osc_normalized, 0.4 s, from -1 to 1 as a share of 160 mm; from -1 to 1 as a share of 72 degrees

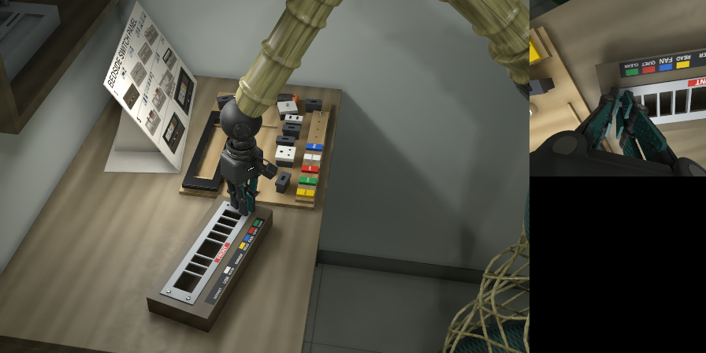R 698 -384 845, 1 1 -100, 94 35 1, 8. Base. Camera 1052 649 1868, -28 -70 -65, -93 36 0

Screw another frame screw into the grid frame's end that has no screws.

[-0.046, 0.007, 0.000, 0.004, -0.002, -0.655, 1.00, 0.000, 0.000, 0.000]
